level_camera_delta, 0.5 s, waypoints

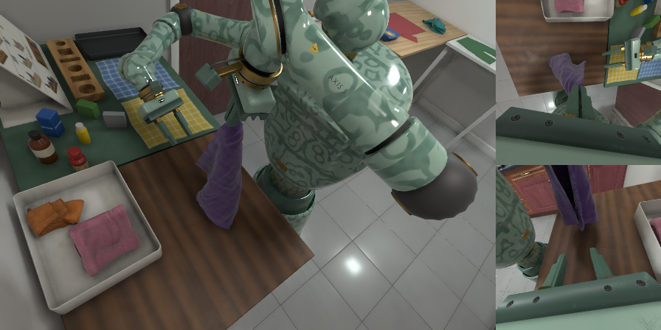R -73 569 518, 64 57 -52, -66 5 -75, 44. L 43 347 383, -13 98 18, -33 -21 92, 2. Base. Camera 716, 17 78 61, 98 -21 0

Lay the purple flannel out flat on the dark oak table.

R512491476501513501497 L500500500500500500498 B500500500
